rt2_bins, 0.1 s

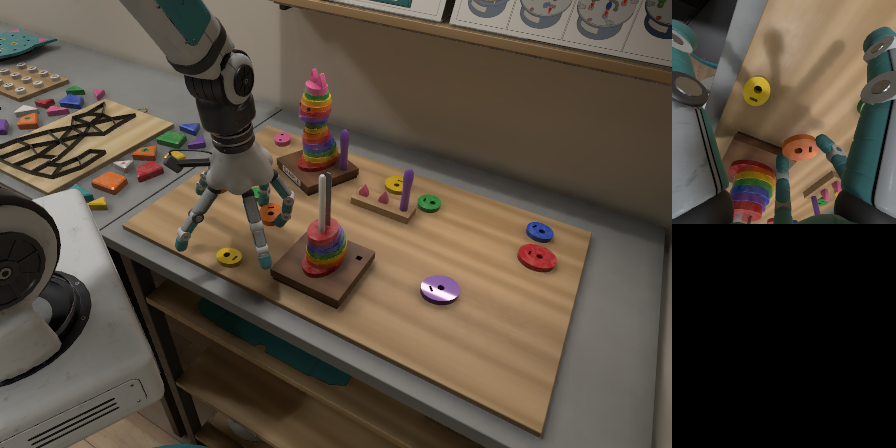R 384 155 71, 8 0 -100, 100 6 8, 127, tips 0 -118 127, 109 -36 131, 31 40 149, -28 35 147, -109 -36 131. Base. Camera 157 -409 570, 44 62 -65, 83 -56 3

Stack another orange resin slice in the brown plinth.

0 129 123 146 128 127 112 71 128 128 128 128 128 128 128 128 128 128 128 128 128 128 128 128 128 128
